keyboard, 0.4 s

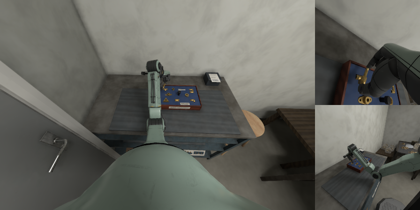R 52 577 642, 19 98 -8, 40 0 92, 34, tips 19 19 149, 19 90 150, 8 54 75, -14 52 67. Base. Camera 1486, 0 80 60, 100 0 0

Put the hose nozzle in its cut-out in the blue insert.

> d37 s1 e17 x15
